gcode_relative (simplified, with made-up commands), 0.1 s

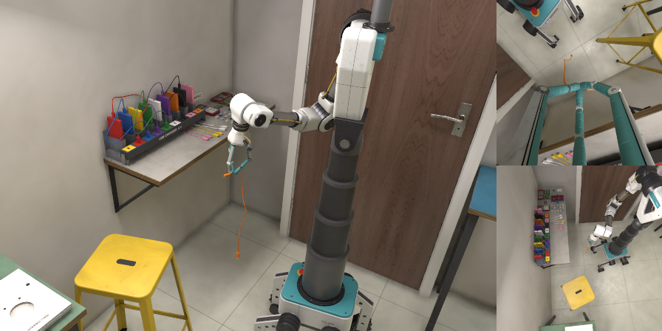R 408 -26 850, 12 -6 -99, 94 32 9, 0, tips 0 -3 201, 5 3 201, -6 4 201. Base. Camera -99 1287 1737, 28 -81 -52, -94 -35 4

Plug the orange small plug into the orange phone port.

G91 G1 X-0.4 Y0.2 Z0.2 A0.0 B0.0 C0.0 S4.0
M100 (base) 3.1 -0.5 0.0
